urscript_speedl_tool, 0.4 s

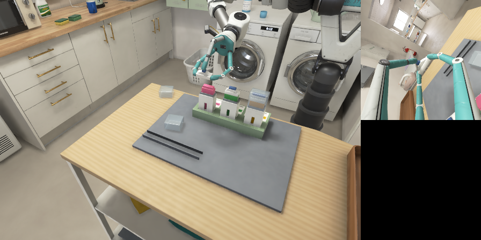R 67 333 635, -50 24 -83, 12 97 21, 39, tips 0 -17 196, 29 10 198, -28 10 198. Base. Camera 601, -2 64 77, 100 3 0

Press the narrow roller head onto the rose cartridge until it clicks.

speedl(in_tool([0.043, 0.135, -0.152, 0.32, -0.02, 0.02]), a=5)
rq_move(220)
set_thumb([0.000, 0.000, 0.000])
set_index([0.000, 0.000, 0.000])
set_middle([0.001, 0.002, 0.000])
set_base([0.000, 0.000, 0.000])
